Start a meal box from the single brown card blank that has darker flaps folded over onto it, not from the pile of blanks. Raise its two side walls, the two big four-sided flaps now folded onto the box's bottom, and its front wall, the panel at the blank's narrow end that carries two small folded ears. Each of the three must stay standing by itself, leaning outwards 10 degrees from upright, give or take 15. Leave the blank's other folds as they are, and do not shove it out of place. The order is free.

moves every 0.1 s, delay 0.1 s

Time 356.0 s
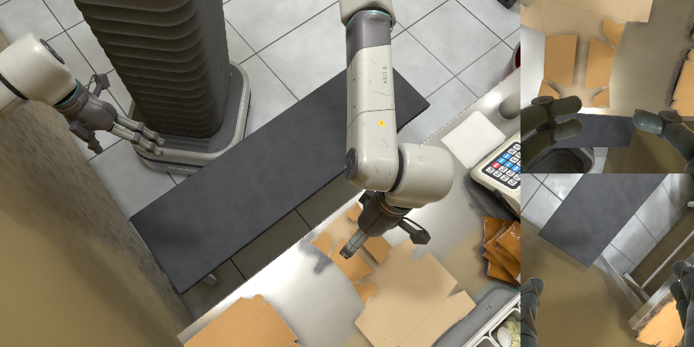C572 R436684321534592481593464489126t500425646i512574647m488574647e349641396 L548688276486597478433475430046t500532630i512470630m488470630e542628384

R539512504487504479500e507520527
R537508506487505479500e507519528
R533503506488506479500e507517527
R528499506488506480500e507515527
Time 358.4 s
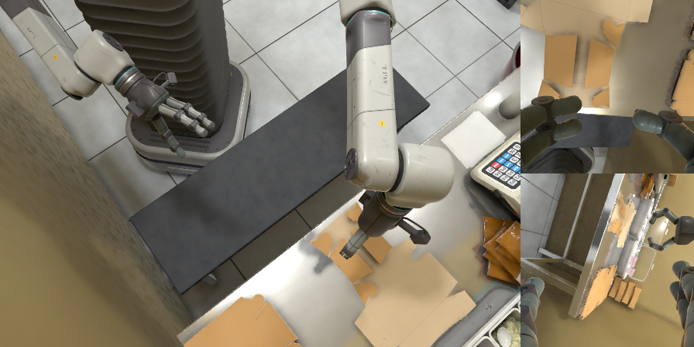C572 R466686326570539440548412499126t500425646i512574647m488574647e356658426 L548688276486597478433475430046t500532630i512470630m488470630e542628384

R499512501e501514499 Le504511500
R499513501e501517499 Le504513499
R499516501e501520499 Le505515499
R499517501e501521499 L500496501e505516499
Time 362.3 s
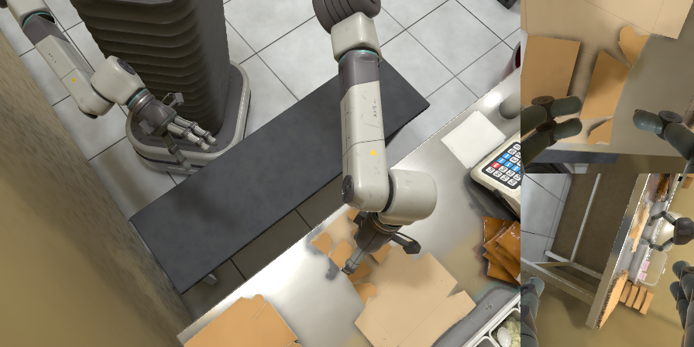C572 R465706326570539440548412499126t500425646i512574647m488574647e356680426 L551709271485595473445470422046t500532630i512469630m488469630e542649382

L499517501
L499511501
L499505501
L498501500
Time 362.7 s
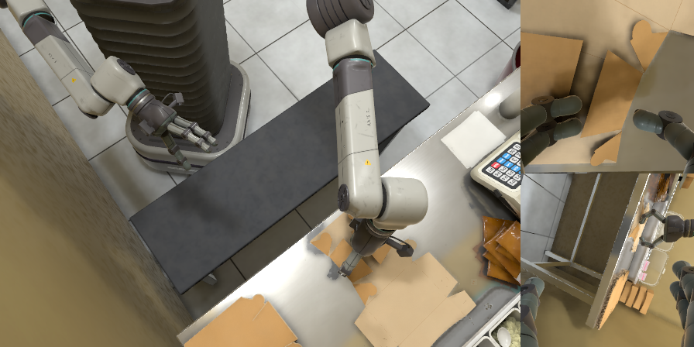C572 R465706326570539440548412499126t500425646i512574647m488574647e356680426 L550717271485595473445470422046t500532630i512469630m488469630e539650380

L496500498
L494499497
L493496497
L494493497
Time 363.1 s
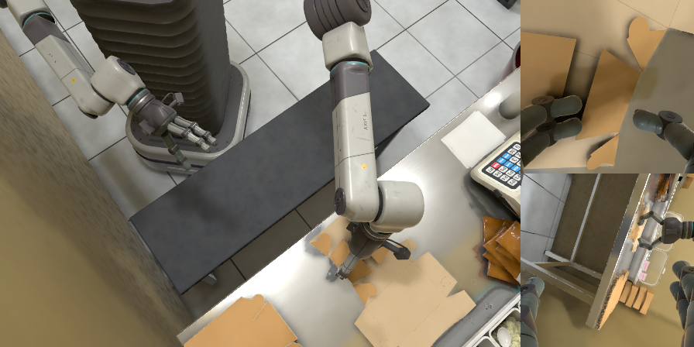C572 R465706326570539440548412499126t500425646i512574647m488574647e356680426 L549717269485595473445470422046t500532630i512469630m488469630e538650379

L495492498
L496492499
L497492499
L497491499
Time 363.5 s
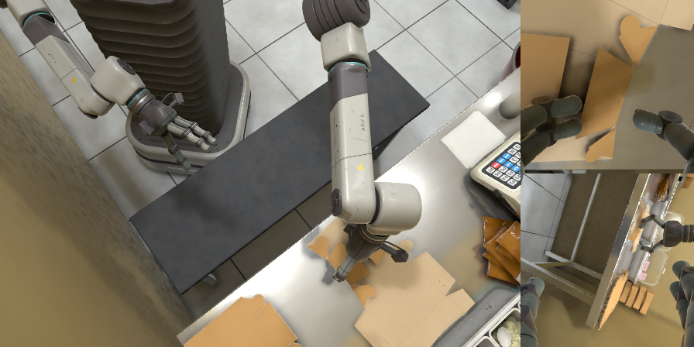C572 R465706326570539440548412499126t500425646i512574647m488574647e356680426 L547715268485595473445470422046t500532630i512469630m488469630e537650378

L496491499
L495491498
L494491497
L495492497501500499500t500499500i500502500m500502500
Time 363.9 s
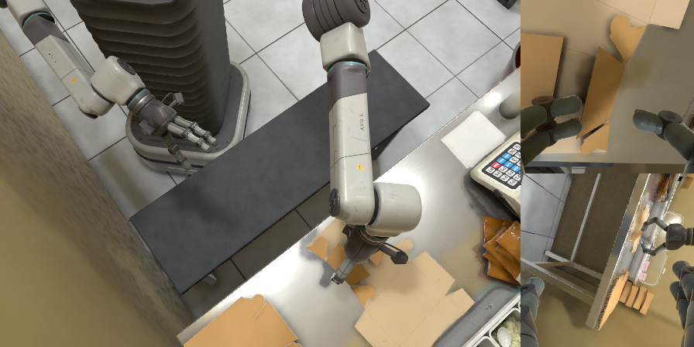C572 R465706326570539440548412499126t500425646i512574647m488574647e356680426 L546712267485595473445470422046t500532630i512469630m488469630e537650377

L499496501504503497500i500501500
L502503506507506494500t500493498i500507499m500507499
L502509507508507490500t500496500i500504500m500503500
L500513506508508486500t500494498i500504499m500504499
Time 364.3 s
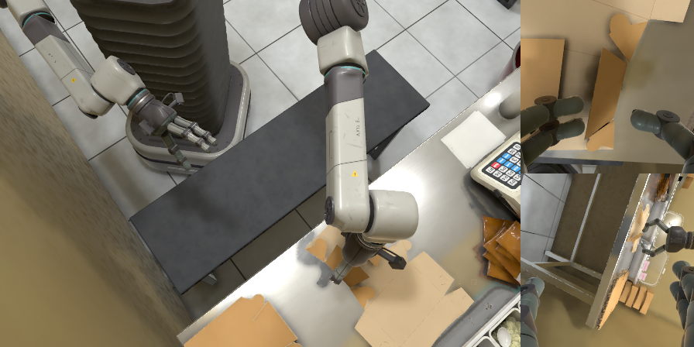C572 R465706326570539440548412499126t500425646i512574647m488574647e356680426 L546712267490598481439479423038t500528629i512473630m488473630e535648374

L497511503507509485500t500500501i500501501m500501501
L495507501506509485500t500498501i500504501m500504501
L494503500504509486500t500498501i500504501m500504501
L495500500503509487500t500496500i500505500m500505500e493498495
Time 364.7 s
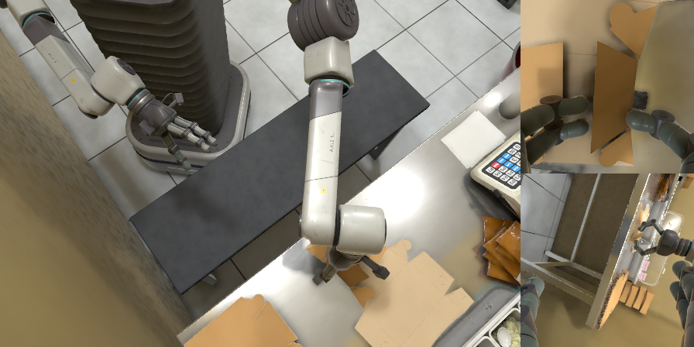C572 R465706326570539440548412499126t500425646i512574647m488574647e356680426 L545717268510599491427501431032t500526630i512476631m488476631e530646369

L496499501501506488500t500496500i500505500m500505500e496499497
L496498500500504489500t500494500i500505500m500505500
L495497499499502491500t500497500i500505500m500505500
L495498498499501491500t500502500i500505500m500505500
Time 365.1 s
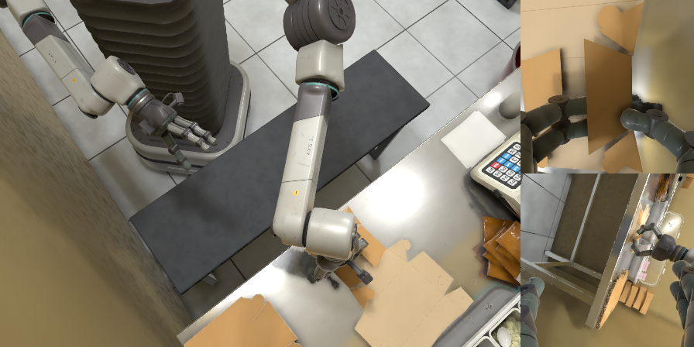C572 R466706326570539440548412499126t500425646i512574647m488574647e356680426 L544717267526596491423515438021t500520630i512482631m488482631e528646368

R499498501 L495498498501501493500t500504500i500505500m500505500
L495497498503500494500t500495498i500504498m500504498
L497497500503500496500t500485493i500509495m500509495
L498497501502500497500t500495500i500503500m500503500
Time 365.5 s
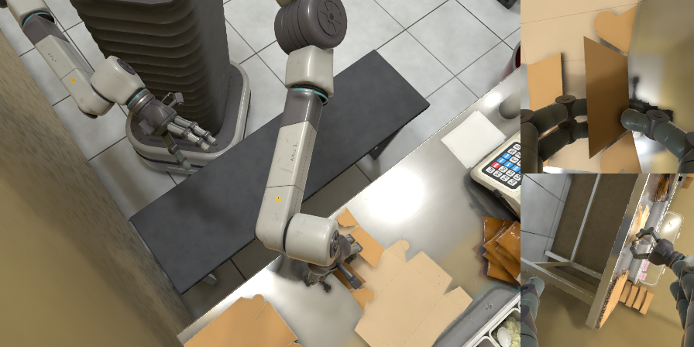C572 R465706326570539440548412499126t500425646i512574647m488574647e356680426 L543717266535593493424524439014t500519629i512488630m488488630e524646366

Lt500500501i500500501m500500501
Lt500495499i500505499m500505499
Lt500486492i500512494m500512494
Lt500500502i500500502m500500502
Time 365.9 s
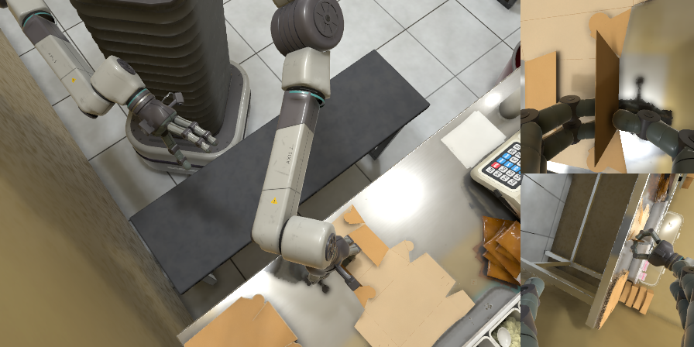C572 R465706326570539440548412499126t500425646i512574647m488574647e356680426 L543717266537593494425526439001t500511627i512493629m488493628e522646364

Lt500503503i500497502m500497502
Lt500496499i500503499m500503499
Lt500486492i500511494m500511494
Lt500483488i500514491m500514491
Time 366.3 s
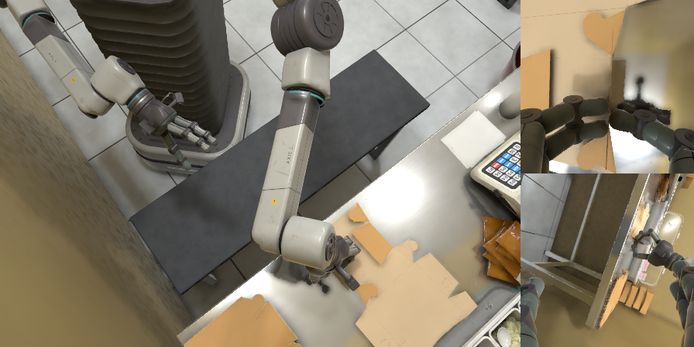C572 R465706326570539440548412499126t500425646i512574647m488574647e356680426 L543717266537593494425526439000t500509627i512494629m488495629e522646364

Lt500485489i500512492m500513492
Lt500484489i500514492m500514492
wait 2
Li500514491m500514491
hold
Lt500492494i500508495m500508495
Lt500500499i500501500m500501500
Lt500501500i500499500m500499500
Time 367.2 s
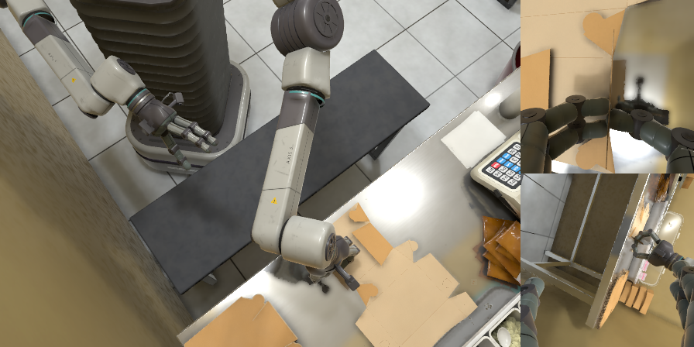C572 R465706326570539440548412499126t500425646i512574647m488574647e356680426 L543717266537593494425526439000t500508628i512495630m488495630e522646364

Lt500502500i500498500m500498500
Lt500502500i500497500m500497500
Lt500502500i500497500m500497500
Lt500503500i500496500m500496500
Li500496500m500496500
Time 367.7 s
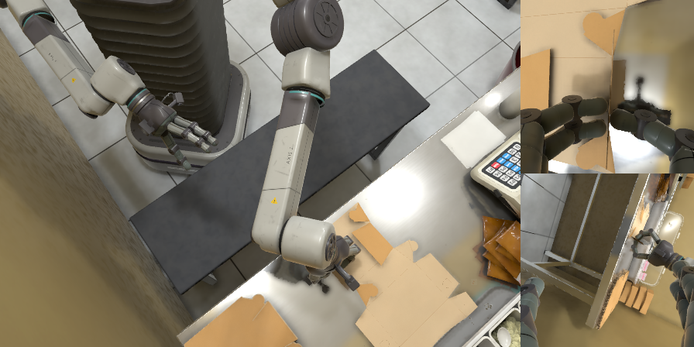C572 R465706326570539440548412499126t500425646i512574647m488574647e356680426 L543717266537593494425526439003t500511628i512492630m488492630e522646364

Lt500501500
Lt500501501m500498501
L498495502t500505501i500494501m500494501
L496489502t500511502i500489501m500489501
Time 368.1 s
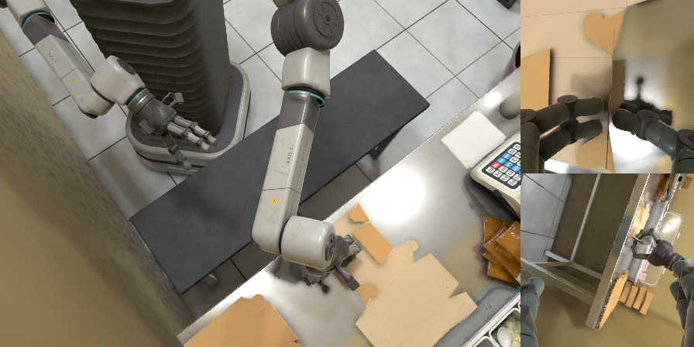C572 R465706326570539440548412499126t500425646i512574647m488574647e356680426 L543717266537593494425526439008t500513629i512488630m488488630e522646364

L494483502t500515500i500485500m500485500
L492478503t500515502i500485500m500485500
L491475504501501501500t500510501
L493474504502502503500t500505501
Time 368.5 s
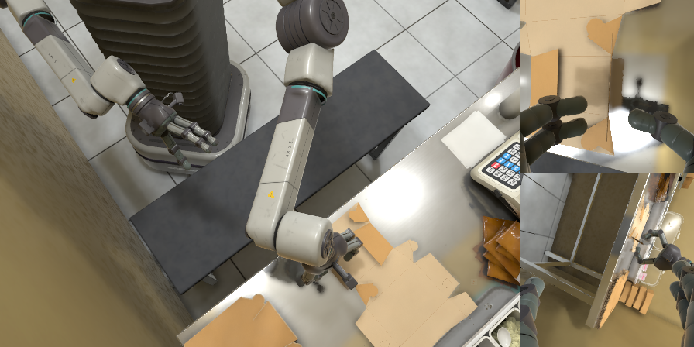C572 R465706326570539440548412499126t500425646i512574647m488574647e356680426 L540710267537593494425526439040t500530631i512472631m488472631e524646366

L500479506503503505500
L513490510504503506500t500500499
L523497514504503506500
L528498515503503506500e520495509
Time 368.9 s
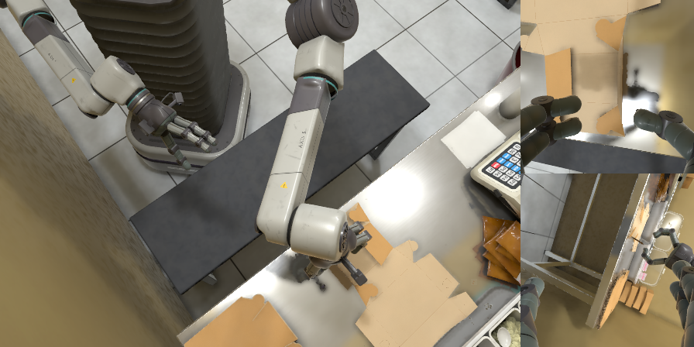C572 R465706326570539440548412499126t500425646i512574647m488574647e356680426 L543704270529596497420523444047t500533630i512469631m488469631e529644367

L530501517503503506500
L530508517503503506500
L527512515503503506500
L523511513503503506500
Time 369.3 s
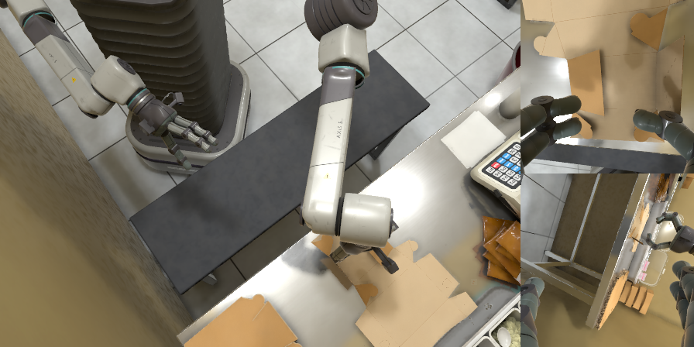C572 R466706326570539440548412499126t500425646i512574647m488574647e356680426 L556707276521598500416518449046t500532630i512469631m488469631e537643372

L515506509502503504500
L507501505
hold
L499498502500500500500
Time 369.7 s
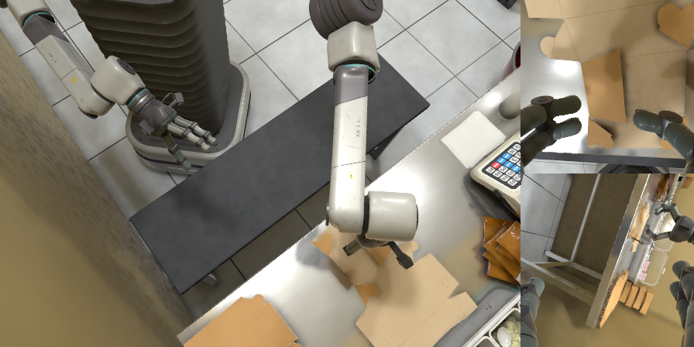C572 R465706326570539440548412499126t500425646i512574647m488574647e356680426 L561710279516599502414515452046t500532630i512469631m488469631e539643373

hold
L499502501
L499508501
L499513501501501500500
L499514502501502500500
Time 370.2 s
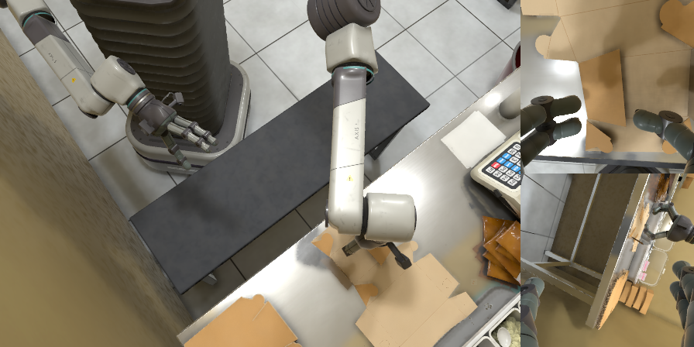C572 R465706326570539440548412499126t500425646i512574647m488574647e356680426 L561713279516599503414515452046t500532630i512469631m488469631e539643373

L499513501
L500510502
L500506502
L500504503
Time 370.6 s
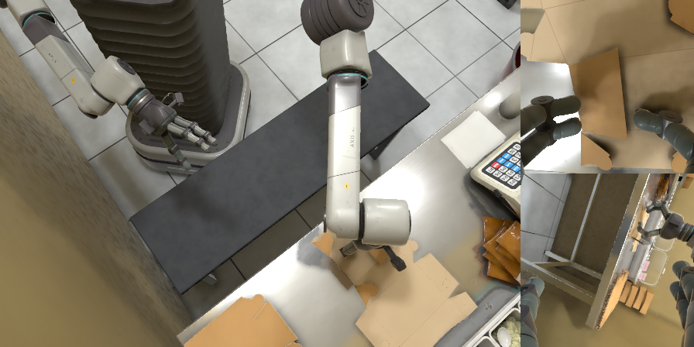C572 R465706326570539440548412499126t500425646i512574647m488574647e356680426 L561718279515599503413515453046t500532630i512469631m488469631e536644371

L502501504
L505499506
L506498507
L505496506
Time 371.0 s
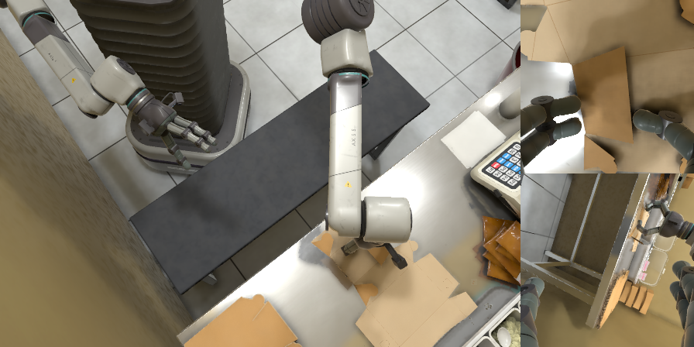C572 R465706326570539440548412499126t500425646i512574647m488574647e356680426 L563719280515599503413515454046t500532629i512469631m488469631e536644372

L504494505
L502492504
L501491503
L502490504
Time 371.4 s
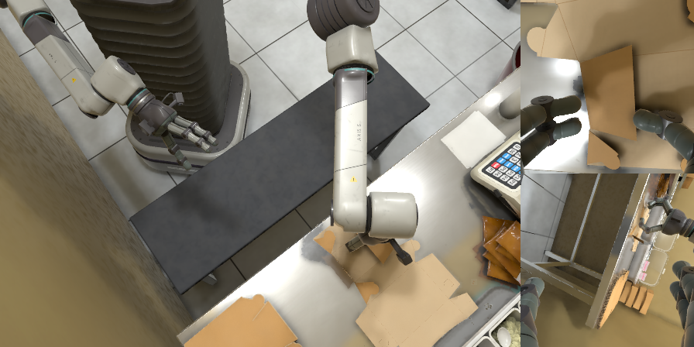C572 R466706326570539440548412499126t500425646i512574647m488574647e356680426 L565718282516599503413515454046t500532630i512469631m488469631e539644374

L503490504
L503490505
L503490505
L505490505e508495503
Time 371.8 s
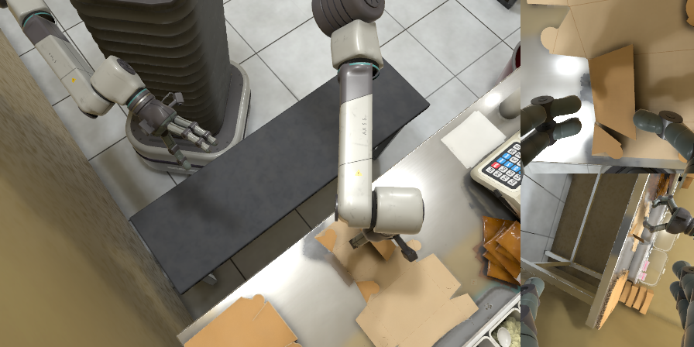C572 R465706326570539440548412499126t500425646i512574647m488574647e356680426 L566714283516599503413515454046t500532630i512469631m488469631e541644376

L502493503499499502500t500501501i500501500m500501500e506496502
L495498500498497504500t500497500i500504499m500504499e499499499
L492504498497495505500t500499500i500502500m500503500
L493509498496494506500t500497499i500504500m500504500
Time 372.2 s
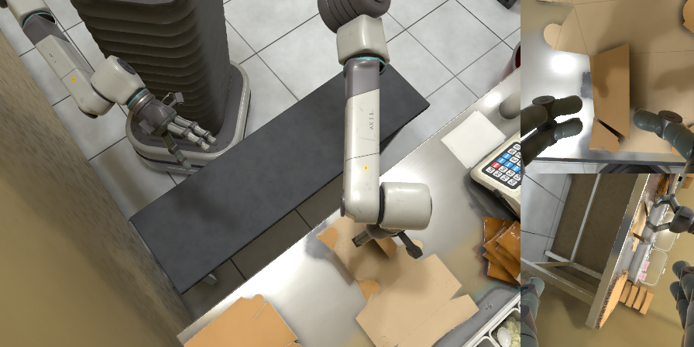C572 R466705326570539440548412499126t500425646i512574647m488574647e356680426 L566713283512599501414511451044t500531630i512471630m488471631e543643377

L496511501495494506500t500494499i500505500m500505500
L498508503495494506500i500505500m500505500
L501504505495494507500i500505500m500505500
L501501505494494507500t500497500i500505500m500505500
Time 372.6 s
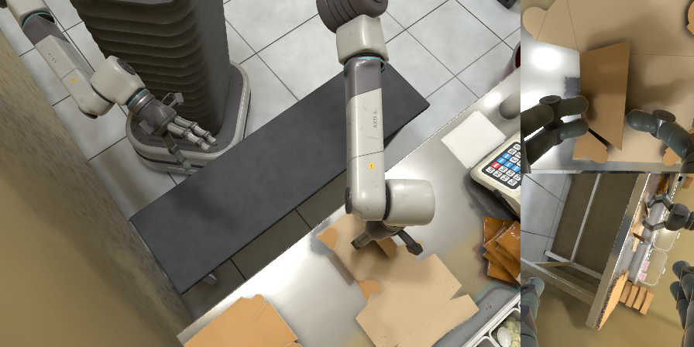C572 R465706326570539440548412499126t500425646i512574647m488574647e356680426 L564718283503600495418500443033t500526629i512476630m488476631e543645379

L501499504494495506500t500493500i500505500m500505500
L502498504495497505500t500497500i500505500m500505500
L502498504496499504500t500493500i500505500m500505500
L502498504497500504500t500498500i500505500m500499500
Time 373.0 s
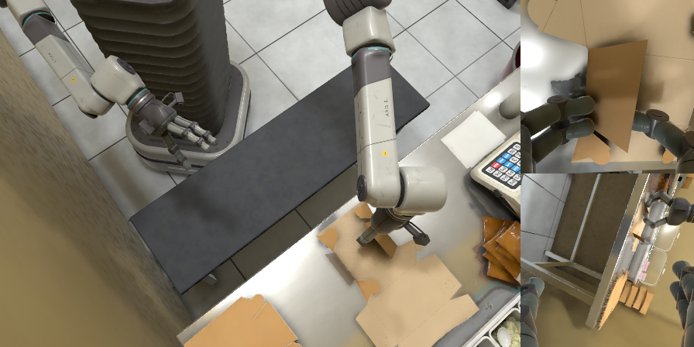C572 R465706326570539440548412499126t500425646i512574647m488574647e356680426 L565718284495599488422488438023t500521629i512482630m488482630e547646384

L502498504497500504500t500503500i500505500m500498500
L503497504497500503500t500501499i500502500m500500501
L503497504498500502500t500492496i500505497m500508497
L503497504498500502500t500497500i500502500m500502500
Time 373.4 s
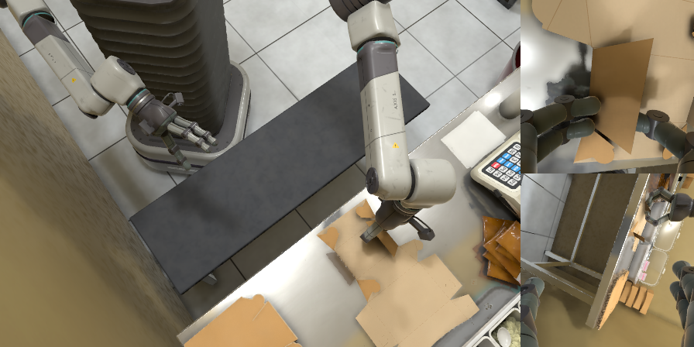C572 R465706326570539440548412499126t500425646i512574647m488574647e356680426 L567718286490598484423482439020t500521629i512486630m488482631e549647388

L502497503t500495501i500503501m500504501
Lm500503502
Lt500496501m500504501
Lt500501500i500504500m500499500
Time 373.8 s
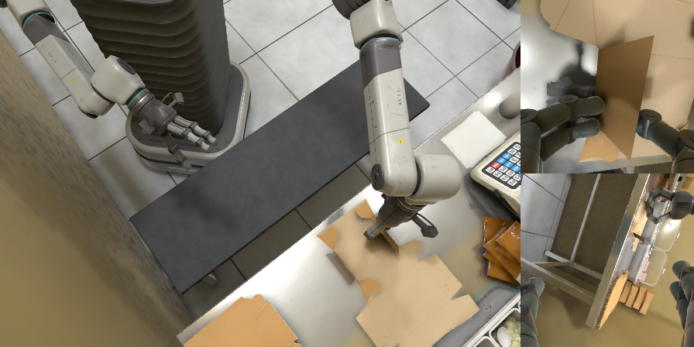C572 R465706326570539440548412499126t500425646i512574647m488574647e356680426 L568718286488598482423480439010t500515630i512489631m488487631e550647389

Li500505500
Li500505500
Lt500494497i500503498m500506498
Lt500486492i500508494m500512494
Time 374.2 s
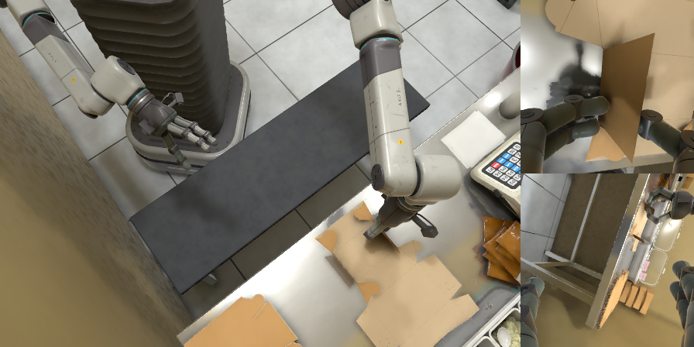C572 R465706326570539440548412499126t500425646i512574647m488574647e356680426 L568718286488598482423480439009t500516630i512494631m488486631e550647389

Lt500481487i500512490m500516490
Lt500486491i500511492m500512493
Lt500486492i500514492m500511495
Li500515491
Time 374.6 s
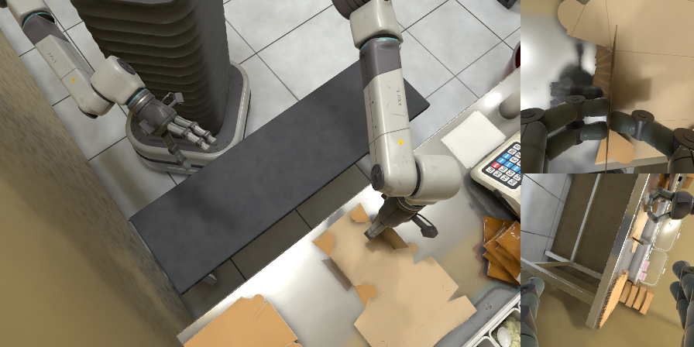C572 R465706326570539440548412499126t500425646i512574647m488574647e356680426 L568718286488598482423480439000t500508626i512495629m488494627e550647389

Lt500486491m500512493
Lt500485490i500517489m500513492
L499499502
L496499505500499500500
L492498509
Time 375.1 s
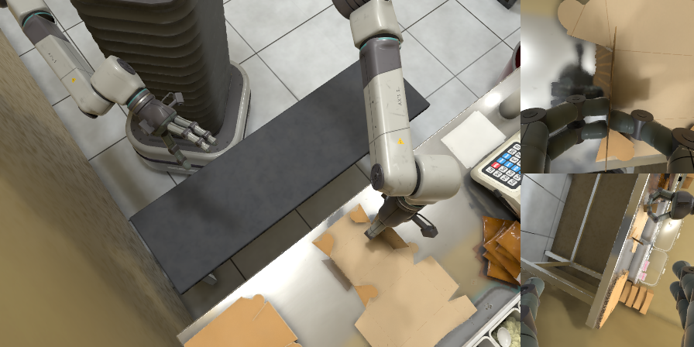C572 R465706326570539440548412499126t500425646i512574647m488574647e356680426 L568718286488598482423480439000t500508627i512495630m488495629e550647389

L489498513500499500500
L487498515500499500500
L488498514
L490498511501499500500
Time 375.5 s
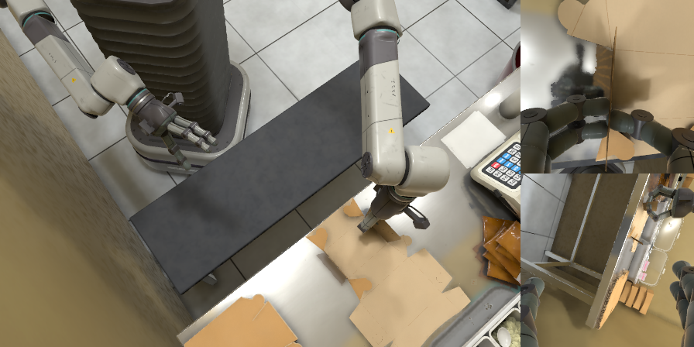C572 R465706326570539440548412499126t500425646i512574647m488574647e356680426 L564718291489598482424480438000t500508628i512496630m488495629e553648396

L495498506
Lm500513490
hold
hold
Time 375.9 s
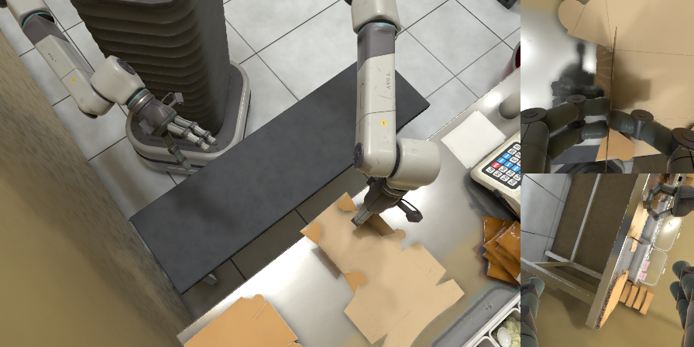C572 R465706326570539440548412499126t500425646i512574647m488574647e356680426 L561718293489598483425480437000t500508628i512496630m488495629e554649398

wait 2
Lt500492495i500509495m500507495
Lt500499500i500501500m500501500
Lt500501500i500499500m500499500
Lt500502500i500498500m500498500
Lt500502499i500498499m500498499
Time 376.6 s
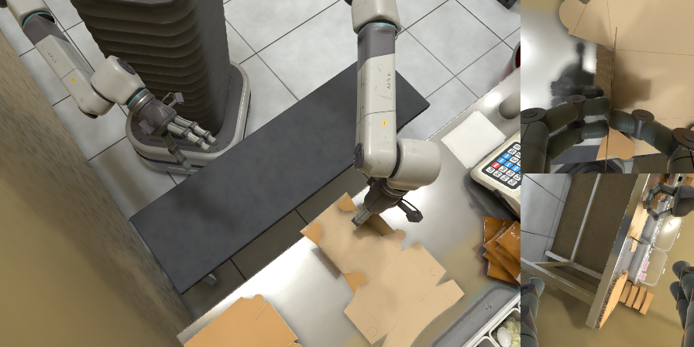C572 R465706326570539440548412499126t500425646i512574647m488574647e356680426 L561718293489598483425481437000t500509628i512495631m488494630e554649398

Lt500503500i500497500m500497500
Lt500504500i500497500m500497500
Lt500502500i500495500m500496500
Lt500501501m500497501
